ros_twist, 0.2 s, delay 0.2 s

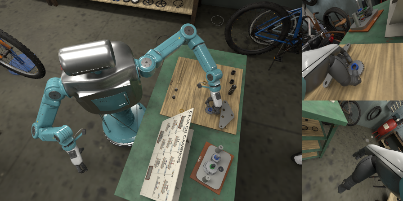R 425 -226 17, -10 0 -100, 100 0 -10, 96, tips 15 -12 123, 21 106 124, 4 106 125. L 343 565 22, 5 -20 -98, -97 -24 0, 17, tips 17 -24 106, 17 -70 107, 7 -44 74. Base. Camera 741 138 1026, -49 8 -87, 26 96 -6

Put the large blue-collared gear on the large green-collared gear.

right_twist: {linear: {x: 0.000, y: 0.000, z: 0.000}, angular: {x: 0.00, y: 0.00, z: 0.00}}
right_gripper: {position: 0.096}
right_thumb: {thumb_x: 0.000, thumb_y: 0.000, thumb_z: 0.000}
right_index: {index_x: 0.000, index_y: 0.000, index_z: 0.000}
right_middle: {middle_x: 0.000, middle_y: 0.000, middle_z: 0.000}
left_twist: {linear: {x: 0.000, y: 0.000, z: -0.003}, angular: {x: 0.00, y: 0.00, z: 0.00}}
left_gripper: {position: 0.014}
left_thumb: {thumb_x: 0.000, thumb_y: -0.018, thumb_z: 0.000}
left_index: {index_x: 0.000, index_y: 0.018, index_z: 0.000}
left_middle: {middle_x: 0.000, middle_y: 0.000, middle_z: 0.000}
cmd_vel: {linear: {x: 0.000, y: 0.000}, angular: {z: 0.00}}
